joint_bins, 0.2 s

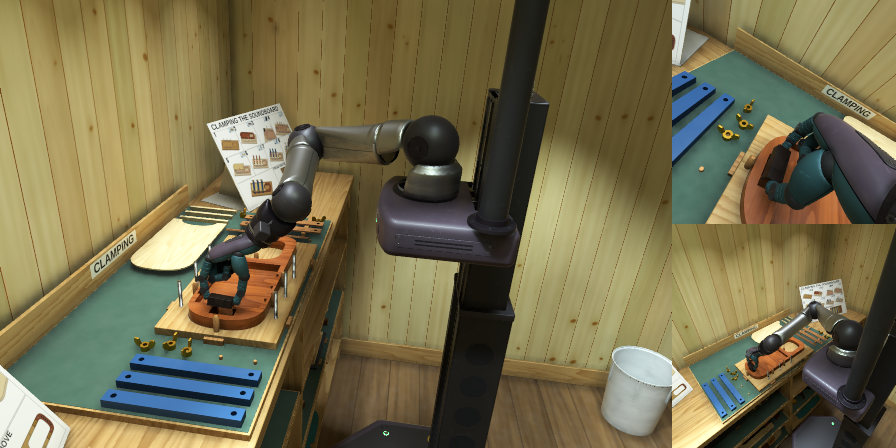R joints 31 102 78 125 31 -83 -77, 445 226 91, 7 19 -98, 100 0 7, 29, tips 15 16 124, 15 76 125, 6 45 63, -10 42 56, -22 42 51. Torso joints 839. Base. Camera 125 1067 647, 11 -91 -41, -99 -14 5

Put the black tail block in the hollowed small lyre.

126 129 125 128 124 126 130 37 128 128 128 128 128 128 128 128 128 128 128 128 128 128 128 128 128 128 128
